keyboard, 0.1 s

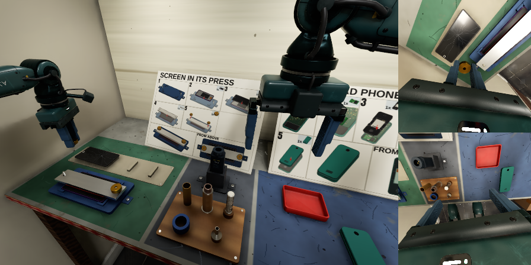R 154 188 266, 0 100 0, 98 0 -18, 110. L -398 308 461, 0 100 1, 13 1 -99, 26. Base. Camera 415, 0 52 86, 100 0 0

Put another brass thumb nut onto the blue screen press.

L> x10 B -11 -5 0.9
